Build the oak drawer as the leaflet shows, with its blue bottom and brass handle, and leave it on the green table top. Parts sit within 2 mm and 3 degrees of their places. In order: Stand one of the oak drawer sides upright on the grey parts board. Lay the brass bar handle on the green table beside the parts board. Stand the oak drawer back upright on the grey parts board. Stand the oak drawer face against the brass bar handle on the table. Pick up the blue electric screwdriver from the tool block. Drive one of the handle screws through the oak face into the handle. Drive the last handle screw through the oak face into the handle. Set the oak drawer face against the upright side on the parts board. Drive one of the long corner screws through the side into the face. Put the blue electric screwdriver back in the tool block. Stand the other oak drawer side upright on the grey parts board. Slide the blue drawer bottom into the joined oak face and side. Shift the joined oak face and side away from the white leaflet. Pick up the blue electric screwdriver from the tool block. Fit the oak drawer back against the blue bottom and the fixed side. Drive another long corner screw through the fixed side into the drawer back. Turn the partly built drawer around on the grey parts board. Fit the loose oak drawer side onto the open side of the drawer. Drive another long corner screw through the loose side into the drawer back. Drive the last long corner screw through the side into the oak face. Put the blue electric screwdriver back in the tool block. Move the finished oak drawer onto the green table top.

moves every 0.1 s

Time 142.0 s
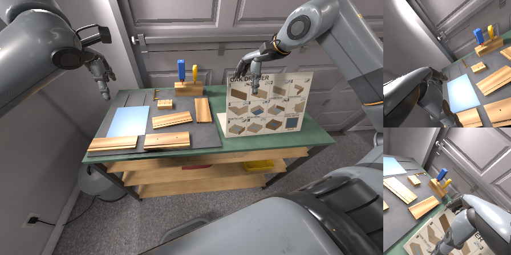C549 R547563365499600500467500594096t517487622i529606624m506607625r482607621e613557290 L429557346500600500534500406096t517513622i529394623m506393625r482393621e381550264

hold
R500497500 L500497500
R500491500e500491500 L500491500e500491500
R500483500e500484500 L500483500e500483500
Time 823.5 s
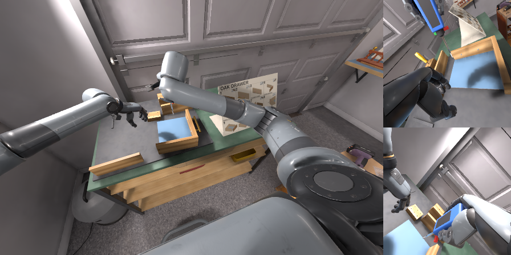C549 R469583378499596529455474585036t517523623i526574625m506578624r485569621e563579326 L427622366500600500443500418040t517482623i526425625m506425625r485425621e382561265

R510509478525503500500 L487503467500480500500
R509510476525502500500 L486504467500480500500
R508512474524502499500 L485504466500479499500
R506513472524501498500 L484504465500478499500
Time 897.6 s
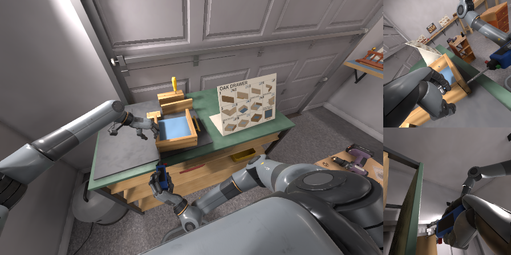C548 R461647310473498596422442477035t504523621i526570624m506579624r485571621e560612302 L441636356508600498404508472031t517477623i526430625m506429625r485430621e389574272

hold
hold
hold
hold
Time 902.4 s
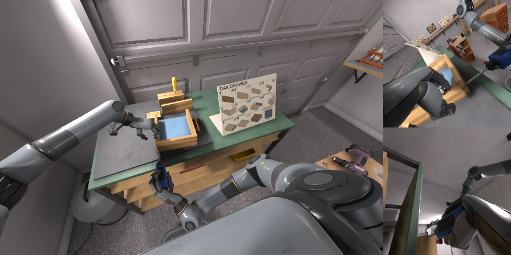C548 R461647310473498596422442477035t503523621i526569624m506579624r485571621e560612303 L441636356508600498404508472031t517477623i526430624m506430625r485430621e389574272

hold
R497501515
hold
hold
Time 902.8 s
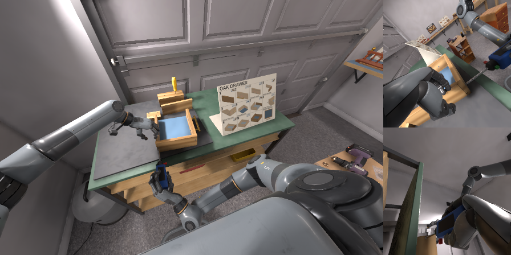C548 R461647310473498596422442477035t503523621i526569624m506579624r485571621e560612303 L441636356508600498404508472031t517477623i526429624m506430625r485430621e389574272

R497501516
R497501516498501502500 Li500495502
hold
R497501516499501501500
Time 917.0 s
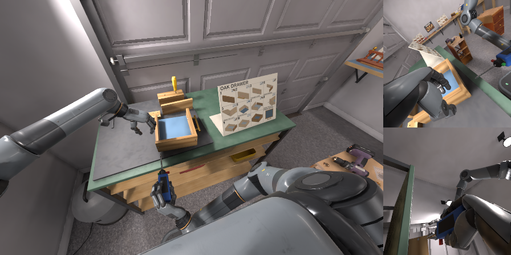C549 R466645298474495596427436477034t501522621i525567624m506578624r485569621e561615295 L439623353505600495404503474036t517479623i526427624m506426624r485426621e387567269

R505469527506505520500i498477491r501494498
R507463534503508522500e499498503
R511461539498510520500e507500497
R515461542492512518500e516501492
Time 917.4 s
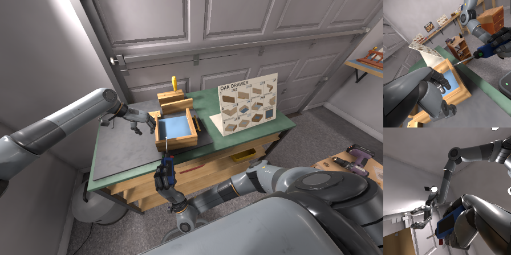C549 R469631311488482598447418478034t501522621i525567624m506578624r485569621e561614296 L439623353505600495404503474037t517480623i526426625m506426625r485426621e387567269

R518463543486512515500e518499494 L502500498500502500500
R520465544482513512500 L506500494500506500500
R522467544480513510500 L511500489501513500500
R524469542478512509500 L516501483501520500500
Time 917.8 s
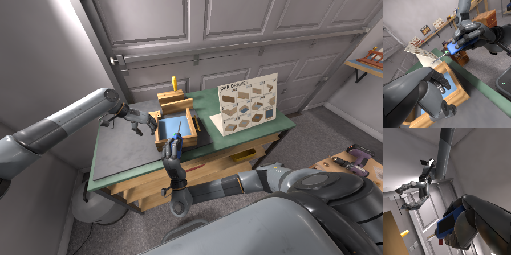C549 R479615332510508599466407511034t501522621i525567624m506578624r485569621e569613294 L441623351504600495401503483037t517480623i526426625m506426625r485426621e388567270

R526471540477512508500 L521501478501527500500e508500509
R528473538476512507500 L526500473502532501500e509499510
R529474536475511507500 L528500471502534501500e511499512
R531476535475510507500 L528500471501535500500
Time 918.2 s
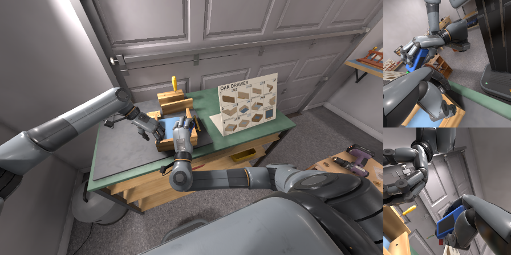C549 R491605349523543587481414548034t501522621i525567624m506578624r485569621e574611294 L452624340501600496404502527037t517480623i526426625m506426625r485426621e391567274

R532477532476508506500e507495502 L528501471501535500500
R532479529477507506500e506494504 L528500471502535500500
R534480526478506506500e505495503 L528500471502535500500
R535482523478504505500e505496502 L527501471501534500500
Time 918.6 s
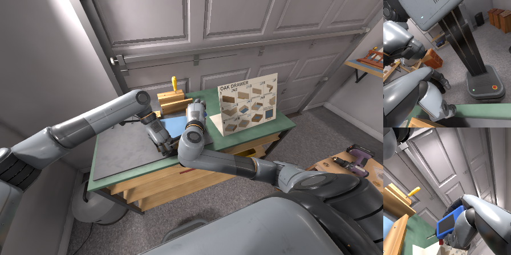C549 R506597361525572564496435576034t501522621i525567624m506578624r485569621e577609294 L463624328500600499430501572037t517480623i526426625m506426625r485426621e398568280

R537483520479502505500e505496503 L524501474501529500500
R538483518480501505500e505496503 L518500480501522501500
R539485515481499504500t515545482r501493498e506496501 L511500487500515501500
R539485511482497504500e506496500 L506500494500508500500
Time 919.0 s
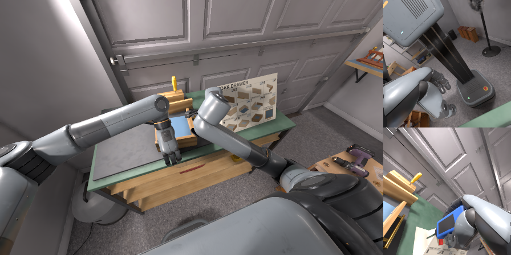C549 R522591368520590539501461592034t501522621i525567624m506578624r485569621e579608295 L471624320500600500460500591037t517480623i526426625m506426625r485426621e403568284

R541487507483495505500e509496498 L502500498
R542487504484492505500e514493497
R544488501485490505500e513494496 L500499499500500500500
R545489497486488505500
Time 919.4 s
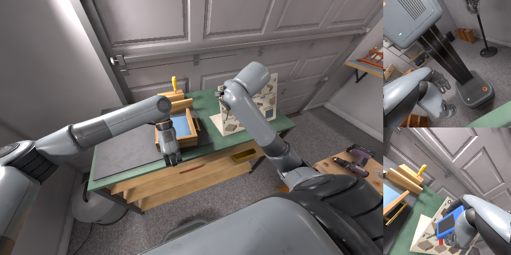C549 R540587370509598517492484598034t501522621i525567624m506578624r485569621e584606293 L472624319500600500462500592037t517480623i526426625m506426625r485426621e404568284

R543490494487486504500e512495494
R540492493489485504500e522488492
R532493493492488503500e526484490
R523495494495491502500e523485490
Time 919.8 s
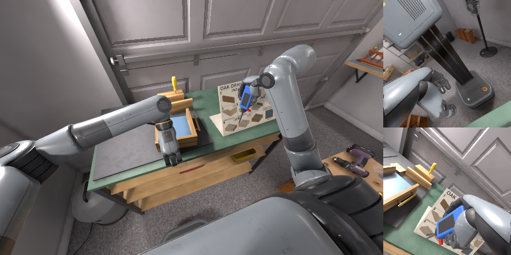C549 R556584367502600502472499596034t501522621i525567624m506578624r485569621e592602290 L472624319500600500462500592037t517480623i526426625m506426625r485426621e404568284

R513496496497495501500e516489493
Re508495497
hold
hold
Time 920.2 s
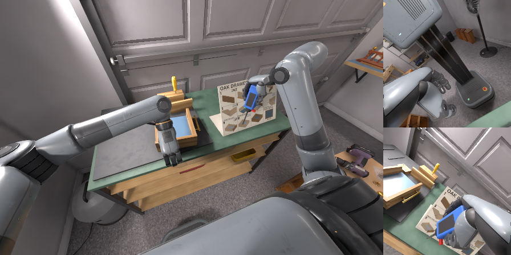C549 R559584366501600499468501595034t501522621i525567624m506578624r485569621e596599288 L472624319500600500462500592037t517480623i526426625m506426625r485426621e404568284

hold
hold
hold
R500498500
Rt516545482 L500499499
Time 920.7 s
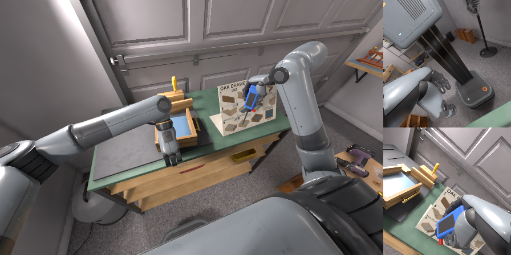C549 R559583366501600499468501595034t501522621i525567624m506578624r485569621e596599288 L472624319500600500462500592037t517480623i526426625m506426625r485426621e404568284

R500498499
R500498499
hold
R500498500
R505496501e507493498
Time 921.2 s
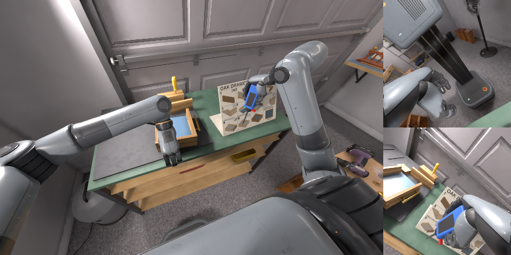C549 R559583366501600499468501595035t502522621i525568624m506578624r485569621e596599288 L472624319500600500462500592037t517480623i526426625m506426625r485426621e404568284

R511492503e515485496
R521487506e521478495
R528482509e518478498
R531480511e511482503
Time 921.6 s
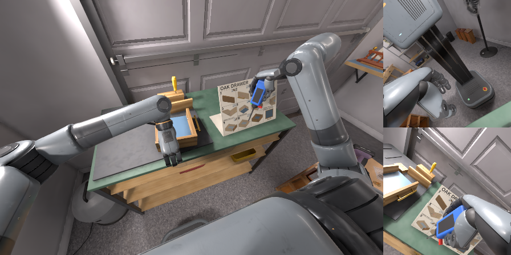C549 R567578369501600499468501595035t502522621i525568624m506578624r485569621e603591287 L472624319500600500462500592037t517480623i526426625m506426625r485426621e404568284

R530480510e510481502
R523484508e512480498
R515489505e509485498
R507494502
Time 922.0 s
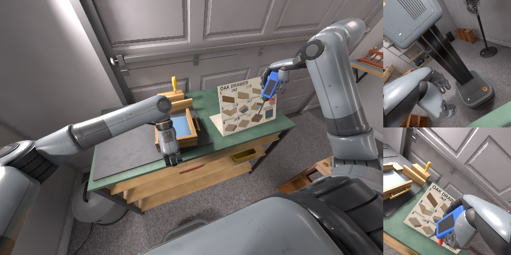C549 R578572372501600499468501595035t502522621i525568624m506578624r485569621e607583287 L472624319500600500462500592037t517480623i526426625m506426625r485426621e404568284

R502497500
hold
hold
B501500500
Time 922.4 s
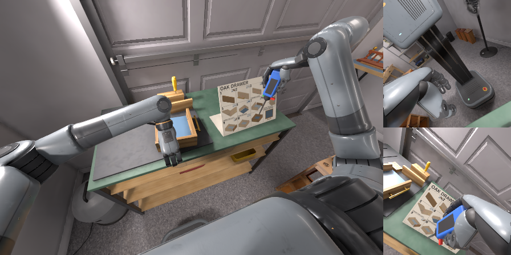C549 R578572372501600499468501595035t502522621i525568624m506578624r485569621e607583287 L472624319500600500462500592037t517480623i526426625m506426625r485426621e404568284

B509500500
B524500500
B539500500
B549500501
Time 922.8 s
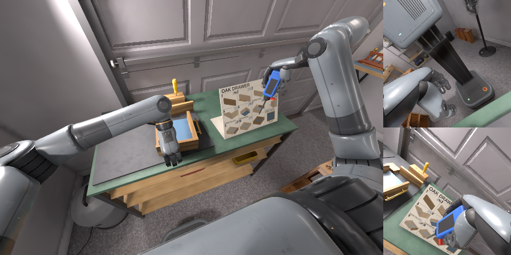C548 R578571373500600500468500595035t502522621i525568624m506578624r485568621e605583292 L472624320500600501462499592037t517480623i526426625m506426625r485426621e402568289

B552500501
B547500500
B536500500
B519500500
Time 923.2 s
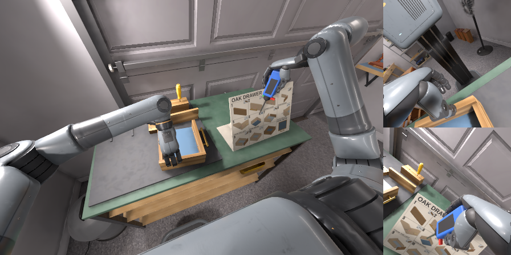C549 R578573372501600498468502595035t502522621i525568624m506578624r485569621e608583285 L472625318500600499462501592037t517480623i526426625m506426625r485426621e404568282

B506500494
B499500478
R502497495 B499500460
L502500500 B500500449
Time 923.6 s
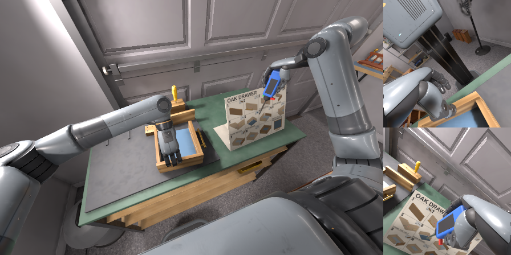C548 R578572372501600499468501595035t502522621i525568624m506578624r485569621e608583288 L472624319500600500462500592037t517480623i526426625m506426625r485426621e404568285

R503501502500500501500 B500500451
B500500465
B500500485
R495496498 L496499498
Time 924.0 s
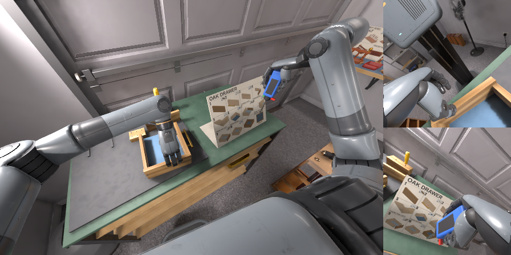C549 R578572372500600499468501595035t502522621i525568624m506578624r485569621e606583287 L472624319499600500462500592037t517480623i526426625m506426625r485426621e403568284

R494497499t514545482i498476491
hold
hold
hold
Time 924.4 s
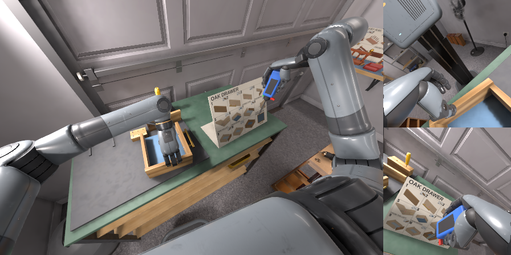C549 R578572372500600499468501595034t501522621i525567624m506578624r485569621e607583287 L472624319500600500462500592037t517480623i526426625m506426625r485426621e404568284

hold
hold
hold
hold
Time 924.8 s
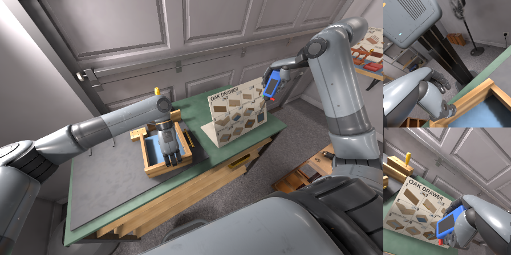C549 R578572372500600499468501595034t501522621i525567624m506578624r485569621e607583287 L472624319500600500462500592037t517480623i526426625m506426625r485426621e404568284

L499502500t500497500i500503500m500503500r500503500
L498505501t500496500m500502500r500504500
L497509501t501485497i499509498m500504498
L496512502t500499500i500502500m500501500
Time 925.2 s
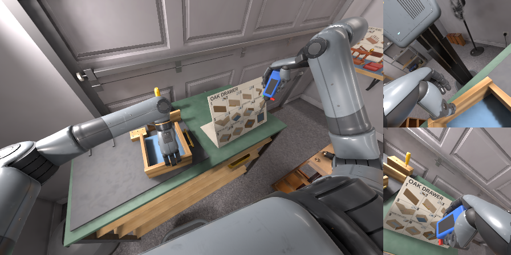C549 R578572372500600499468501595034t501522621i525567624m506578624r485569621e607583287 L471626320500600500462500592029t517475623i526430624m506428624r485429621e403569284

L496516502t501491498i500506499m500504499
L496519502t499506502i500497501m500501501
L497520501
L499518500
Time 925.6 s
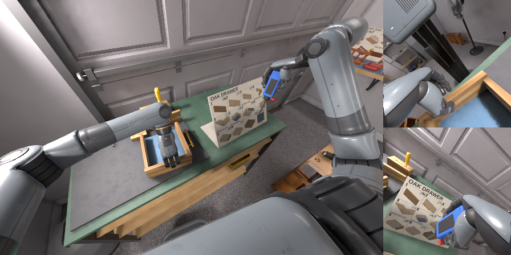C549 R578572372500600499468501595034t501522621i525567624m506578624r485569621e607583287 L470633320500600500462500592024t517472623i525432624m506431624r485430621e405573283

L500514499i500499500
L500509499
L499504500
hold
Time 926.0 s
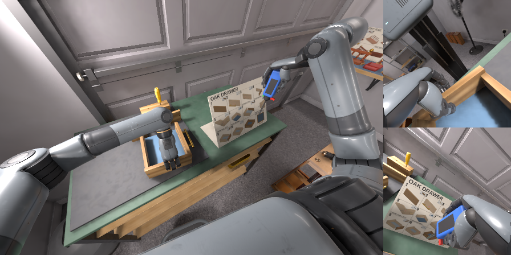C549 R578572372500600499468501595034t501522621i525567624m506578624r485569621e607583287 L470638320500600500462500592029t516476624i526430625m506430625r485430621e405575283

L500500499
L500500499
Lt500495500i500503500m500503500r500503500
Lt500493500i500505500m500505500r500506500
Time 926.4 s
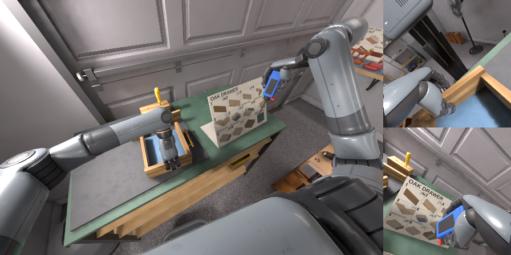C549 R578572372500600499468501595034t501522621i525567624m506578624r485569621e607583287 L470639320500600500462500592028t516476624i526431625m506431625r485430621e405575283

Lm500505500
Lt500494500i500505500m500505500r501506500
Lt500494500i500505500m500505500r501506500
Lt500494500i500505500m500505500r501506500
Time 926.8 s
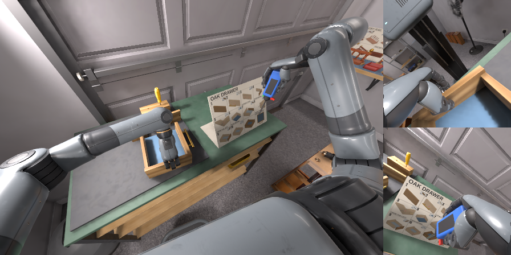C549 R578572372500600499468501595034t501522621i525567624m506578624r485569621e607583287 L470639320500600500462500592016t516468624i525436625m506436625r486437621e405575283

Lt500494500i500501500m500500499r500500499
Lt501490496i500505498m500503498r500503499
Lt504472487i499515494m500508496r500506498
Lt507459476i498525489m500514494r501507497
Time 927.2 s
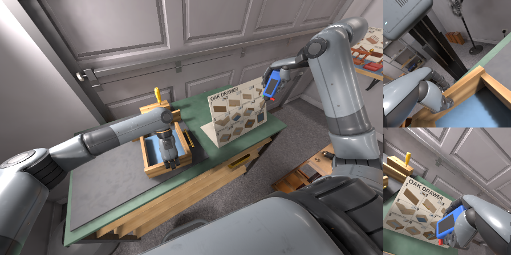C549 R578572372500600499468501595034t501522621i525567624m506578624r485569621e607583287 L470639320500600500462500592010t516464623i525438624m506438624r486438622e405575283

Lt508456473i498527487m500515493r501509497
hold
Lr501508497
hold
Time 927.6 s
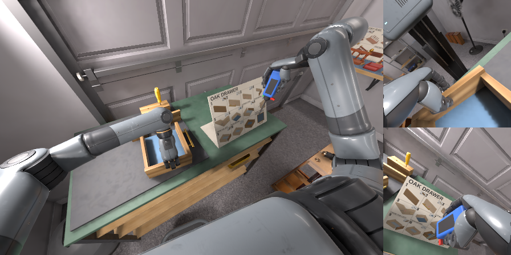C549 R578572372500600499468501595034t501522621i525567624m506578624r485569621e607583287 L470639320500600500462500593008t516463623i525439624m506438624r486438621e405575283

hold
L502499500500498500500
L506499501500496500500
L511498502500493500500
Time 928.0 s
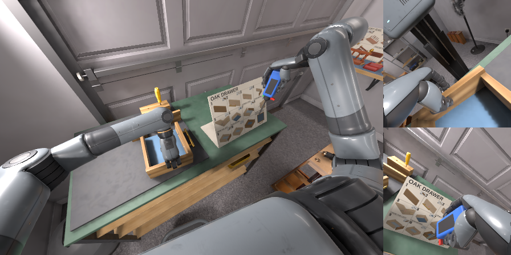C549 R578572372500600499468501595034t501522621i525567624m506578624r485569621e607583287 L472639321500600499459501591008t516463623i525439624m506438624r486438621e406575283

L515498504500491500500
L521498506500487500500
L525498507501484500500e507500504
L526498508501482500500e507500504
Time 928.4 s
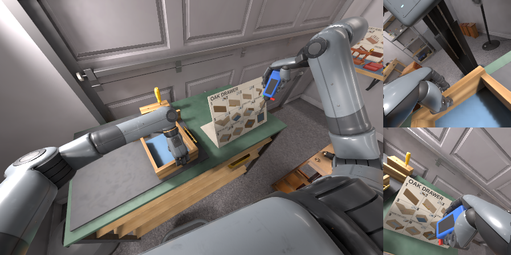C549 R578572372500600499468501595034t501522621i525567624m506578624r485569621e607583287 L481639324499600500441500581008t516463623i525439624m506438624r486438621e409576284

L527498510500480499500e508502503
L526498512500479499500
L523498513501479500500
L518498515501479500500
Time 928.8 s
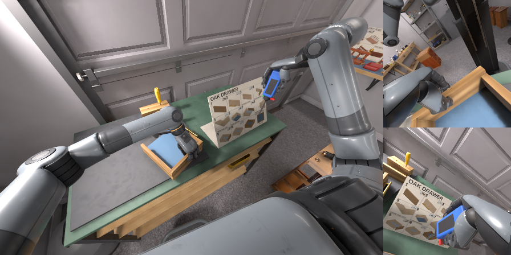C549 R578572372500600499468501595034t501522621i525567624m506578624r485569621e607583287 L491639329499600499420500560008t516463623i525439624m506438624r486438621e413577286

L515498517501478499500
L511497518501478499500
L508497518500478500500
L506498519500478500500
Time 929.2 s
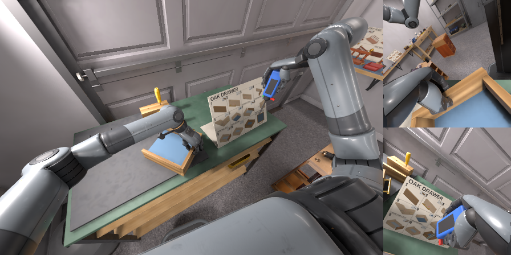C549 R578572372500600499468501595034t501522621i525567624m506578624r485569621e607583287 L496639337500600499405500532008t515464623i525440624m506438624r486437621e414578286

L504498520501478500500e497498500
L503498520501478499500e497498500
L501498521501478499500e497498500
L499498520500478500500
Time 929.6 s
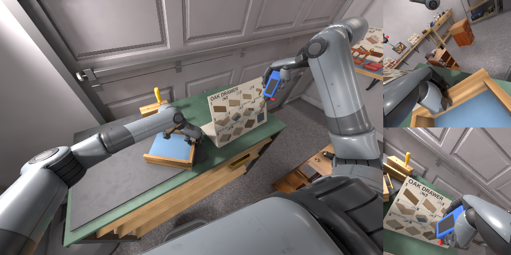C549 R578572372500600499468501595034t501522621i525567624m506578624r485569621e607583287 L498639346500600500400500502008t514464623i525440624m506438624r486436622e414578286

L497497520500478500500t511457473i498524488
L496497520501478500500
L494498520501478500500
L493498520501477500500
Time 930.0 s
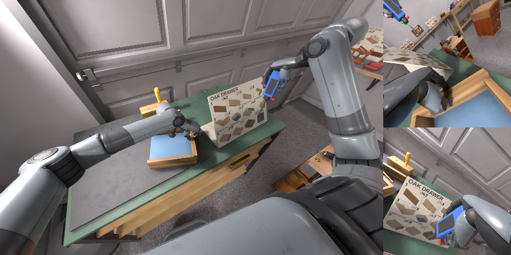C549 R578572372500600499468501595034t501522621i525567624m506578624r485569621e607583287 L496639355500600500404500471008t514464623i525440624m506438624r486436622e413577286

L491498519500477500500
L490497518500478500500
L488497518501478500500t512457473
L487497517501478500500
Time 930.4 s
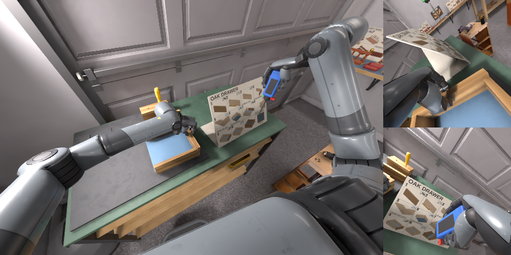C549 R578572372500600499468501595034t501522621i525567624m506578624r485569621e607583287 L492638363500600500418500442008t515464623i525440624m506438624r486436622e413578285

L486498515500478500500
L485498514500478500500
L484498513501477500500
L483497512501477500500
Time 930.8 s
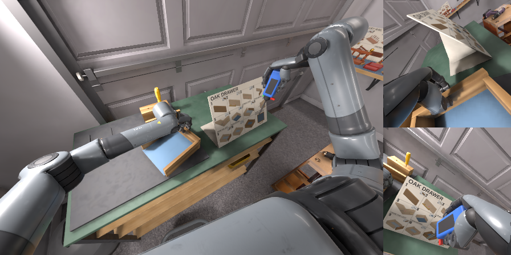C549 R578572372500600499468501595034t501522621i525567624m506578624r485569621e607583287 L486639370500600500440500420008t515464623i525440624m506438624r486436621e412580284

L481497510501478500500
L480497509501478500500e497504496
L480498508500478500500
L479498506500478500500
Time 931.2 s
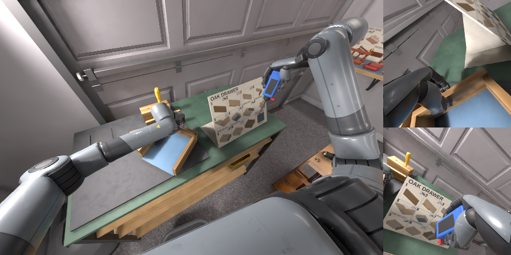C549 R578572372500600499468501595034t501522621i525567624m506578624r485569621e607583287 L477639374500600500468500405008t515464623i525440624m506438624r486436621e411583282

L478498504500478500500
L476497503501478500500
L474497501501477500500
L472497500500477500500
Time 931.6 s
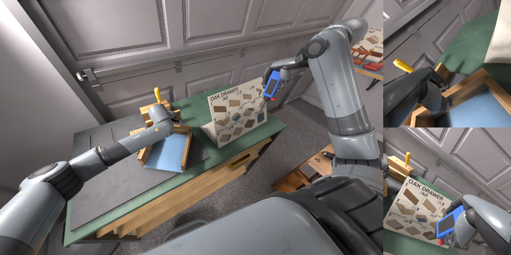C549 R578572372500600499468501595034t501522621i525567624m506578624r485569621e607583287 L467639375501600500499500400008t515464623i525440624m506438624r486436621e410586280

L472498498500478500500
L472498496500478501500t512457473m500515494r501510496e495502495
L472498494500478501500
L473497493500479500500
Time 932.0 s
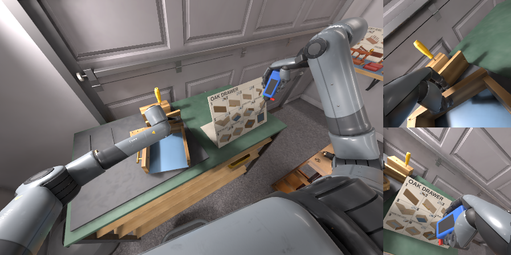C549 R578572372500600499468501595034t501522621i525567624m506578624r485569621e607583287 L456639374500600500530500404008t516464623i525440624m506438625r486437621e408588277

L475497493500480500500
L479497494500483501500
L484498494500487501500
L489498495500491500500
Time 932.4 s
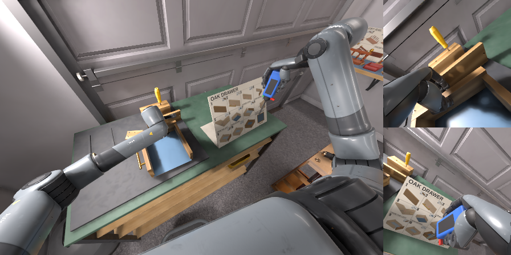C549 R578572372500600499468501595034t501522621i525567624m506578624r485569621e607583287 L447639371500600500549500413008t517464623i525440624m506439624r486438621e407590275

L493498496500494500500
L497497497500496500500
hold
hold
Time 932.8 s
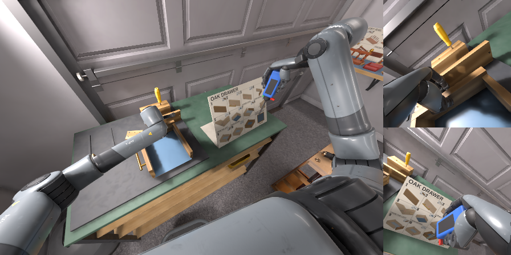C549 R578572372500600499468501595034t501522621i525567624m506578624r485569621e607583287 L446639371500600500553500415008t516464623i525440624m506439624r486438621e407590275

L500498499
hold
hold
hold
hold
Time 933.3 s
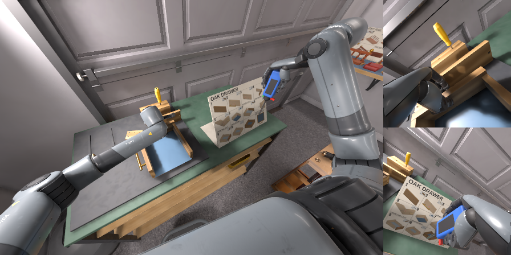C549 R578572372500600499468501595034t501522621i525567624m506578624r485569621e607583287 L446639371500600500553500415008t516464623i525440624m506439624r486438621e407590275

hold
R492498498499499500500 Lt509464481i498520491m500512495r500507498
R481498497497498501500 Lt503485495i499508497m500505498r500503499
R467498497495497502500 Lt500501500i500499500m500499500r500499500
